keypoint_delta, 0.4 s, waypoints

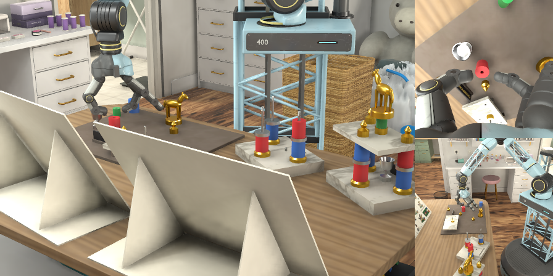R -273 595 1881, 0 100 1, 94 0 33, 40, tips 0 -33 158, 30 124 158, 0 30 160, -30 124 157. Camera 659, -1 34 94, 100 2 0

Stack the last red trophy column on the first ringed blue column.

R498517498504500499496500495t500502500i500501499m500500500r500500501
